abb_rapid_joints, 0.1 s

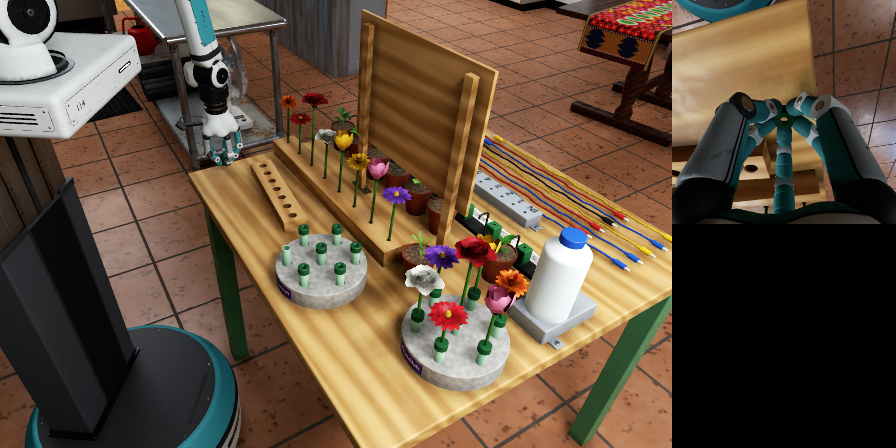R joints -64 61 109 0 10 6, 255 395 842, 0 0 -100, 53 85 0, 19, tips 0 -17 147, 17 -5 147, 10 14 146, -10 14 147, -17 -5 146. Torso joints 880. Base. Camera 669 -820 1578, -6 79 -61, 100 8 1
MoveAbsJ [-63.6,60.7,109.1,0.1,9.7,5.8], vmax, fine, tool0;
g_MoveTo 18.6;
Set_thumb [0.0,-17.0,146.7];
Set_index [16.6,-5.1,147.0];
Set_middle [10.0,14.3,146.2];
Set_ring [-10.0,14.4,147.3];
Set_little [-16.5,-5.2,146.3];
Set_torso [880.1];
Set_base [0.0,0.0,0.0];

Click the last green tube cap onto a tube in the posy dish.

MoveAbsJ [-59.0,55.1,115.5,0.2,9.2,0.0], vmax, fine, tool0;
g_MoveTo 4.0;
Set_thumb [0.0,-7.1,141.8];
Set_index [3.7,-0.5,140.0];
Set_middle [3.0,4.8,140.2];
Set_ring [-2.0,1.7,139.3];
Set_little [-6.4,-1.4,140.4];
Set_base [-0.1,0.0,0.0];
